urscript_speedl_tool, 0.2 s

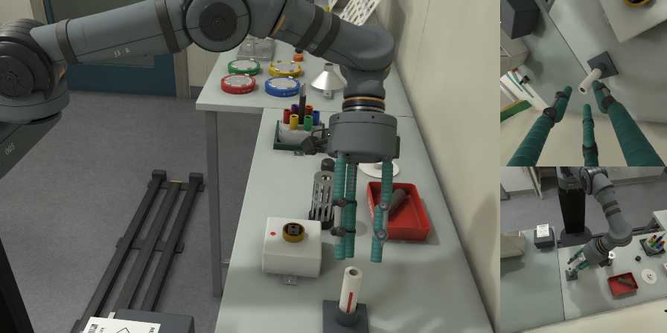R 160 483 522, -7 78 -62, -7 62 78, 46. Base. Camera 613, 1 54 84, 100 -1 0

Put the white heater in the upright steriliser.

speedl(in_tool([0.010, -0.042, -0.056, -0.51, -0.20, -1.44]), a=5)
rq_move(164)
set_base([0.000, 0.000, 0.00])
